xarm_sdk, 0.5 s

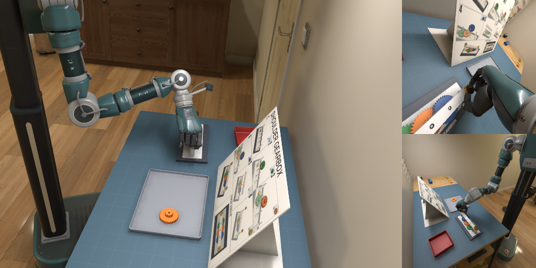R 428 -331 62, 0 0 -100, 7 -100 0, 10, tips 17 29 106, 18 64 107, 6 43 71, -10 40 64, -21 40 58. Base. Camera 85 -1275 801, 30 77 -57, 94 -32 7
arm.set_servo_cartesian([428.4, -330.6, 62.2, -180.0, 0.2, 4.1])
arm.set_gripper_position(89)
arm.move_thumb(17.5, 28.8, 105.8)
arm.move_index(17.6, 64.5, 107.0)
arm.move_middle(6.3, 43.2, 71.4)
arm.move_ring(-9.7, 40.5, 63.8)
arm.move_little(-21.0, 39.6, 57.8)
base.move(0.0, 0.0, 0.0)

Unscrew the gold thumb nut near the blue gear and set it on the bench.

arm.set_servo_cartesian([428.8, -331.2, 62.0, -179.9, 0.3, 31.7])
arm.set_gripper_position(0)
arm.move_thumb(18.5, 37.8, 102.8)
arm.move_index(19.6, 55.4, 104.0)
arm.move_middle(6.3, 43.3, 65.7)
arm.move_ring(-9.6, 40.2, 58.2)
arm.move_little(-20.8, 39.6, 54.3)
base.move(-0.2, -0.2, 0.0)
